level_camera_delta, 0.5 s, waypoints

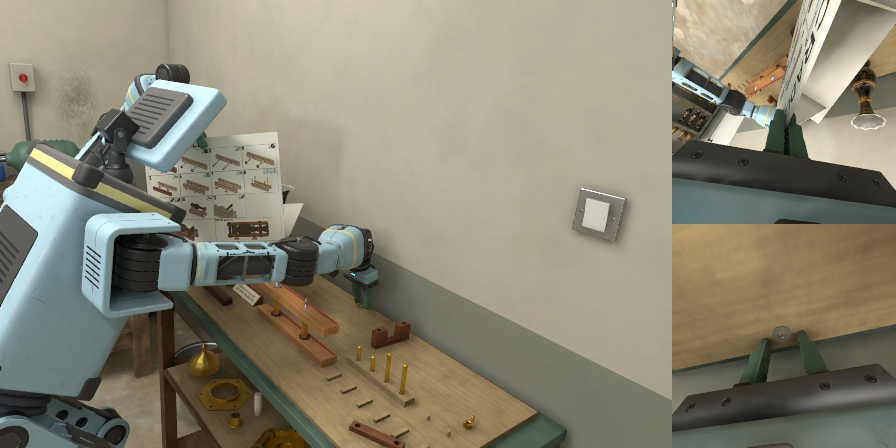R 127 681 1392, 17 98 12, -59 0 81, 37. L -352 247 1434, 48 83 -28, 28 15 95, 3. Base. Camera 1487, 2 30 95, 100 -7 0

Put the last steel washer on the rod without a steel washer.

R500501500500500500492 L500499500500500499497 B500500500
